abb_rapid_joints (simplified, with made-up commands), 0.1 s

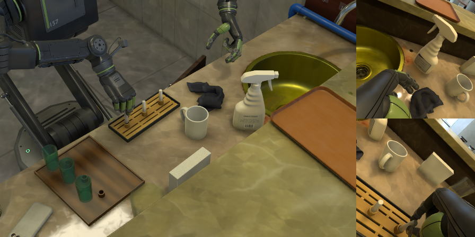R joints 107 29 -113 118 -125 71 -85, 478 -68 82, 4 -2 -100, 100 5 4, 0, tips 15 35 124, 16 56 126, 7 45 63, -11 43 56, -22 42 51. L joints 52 69 -43 93 101 -56 49, 533 302 142, 0 -81 -59, -94 -20 28, 64, tips 15 -7 124, 24 -86 125, 6 -86 125, -10 -40 66, -21 -39 60. Torso joints 259. Base. Camera 1336 -747 1153, -48 51 -71, 71 70 2
T_ROB_R: MoveAbsJ [107.2,29.4,-112.6,117.6,-124.7,71.0,-84.8], v10, fine, tool0;
T_ROB_R: g_MoveTo 0.5;
T_ROB_R: Set_thumb [15.5,34.9,124.4];
T_ROB_R: Set_index [16.0,55.7,125.8];
T_ROB_R: Set_middle [6.6,45.1,62.7];
T_ROB_R: Set_ring [-10.5,43.2,56.3];
T_ROB_R: Set_little [-22.2,41.8,51.5];
T_ROB_L: MoveAbsJ [52.2,69.4,-43.3,93.0,101.5,-55.9,49.4], v10, fine, tool0;
T_ROB_L: g_MoveTo 64.0;
T_ROB_L: Set_thumb [14.8,-7.4,124.1];
T_ROB_L: Set_index [23.8,-86.2,125.4];
T_ROB_L: Set_middle [6.4,-86.5,125.0];
T_ROB_L: Set_ring [-9.9,-40.2,66.2];
T_ROB_L: Set_little [-21.4,-39.1,59.6];
Set_torso [258.9];
Set_base [0.0,0.0,0.0];

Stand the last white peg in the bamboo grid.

T_ROB_R: MoveAbsJ [106.4,29.3,-113.0,117.3,-125.6,70.7,-84.5], v50, fine, tool0;
T_ROB_R: g_MoveTo 0.2;
T_ROB_R: Set_thumb [16.4,47.1,120.6];
T_ROB_R: Set_index [17.8,43.6,121.3];
T_ROB_R: Set_middle [6.6,45.0,62.5];
T_ROB_R: Set_ring [-10.7,43.4,56.0];
T_ROB_R: Set_little [-21.8,41.8,51.4];
T_ROB_L: g_MoveTo 64.4;
T_ROB_L: Set_thumb [14.8,-7.7,124.0];
T_ROB_L: Set_index [23.8,-86.4,125.4];
T_ROB_L: Set_middle [6.3,-85.8,125.0];
T_ROB_L: Set_ring [-10.0,-40.8,65.8];
T_ROB_L: Set_little [-20.9,-39.1,58.9];
